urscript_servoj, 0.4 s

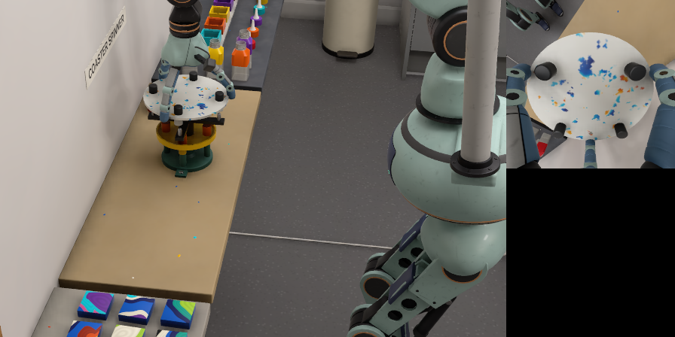R joints -13 30 96 -2 47 -8, 501 120 953, 0 0 -100, 92 38 1, 142, tips 0 -93 139, 80 46 140, -81 46 139. Torso joints 291. Base. Camera -41 1542 1840, 22 -79 -57, -96 -28 2
servoj([-0.2304, 0.5309, 1.6765, -0.0331, 0.8121, -0.1390])
rq_move(0)
set_thumb([0.000, -0.093, 0.139])
set_index([0.080, 0.046, 0.140])
set_middle([-0.081, 0.046, 0.139])
set_torso([0.291])
set_base([0.000, 0.000, 0.0000])

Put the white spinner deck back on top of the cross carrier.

servoj([-0.2265, 0.5847, 1.6785, -0.0349, 0.7575, -0.1393])
set_thumb([0.000, -0.079, 0.145])
set_index([0.064, 0.036, 0.147])
set_middle([-0.063, 0.035, 0.147])
